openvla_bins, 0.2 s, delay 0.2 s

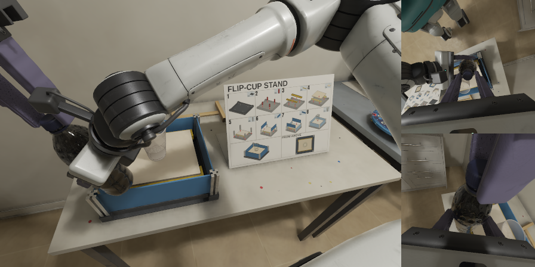R -226 71 386, -58 39 72, 24 -76 61, 68. L -231 -27 273, 14 65 75, -99 6 13, 41. Base. Head -23 43. Camera 1349, 0 -73 -68

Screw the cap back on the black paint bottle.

128 128 128 128 128 128 122 128 128 128 128 128 128 3 128 128 128 128 128
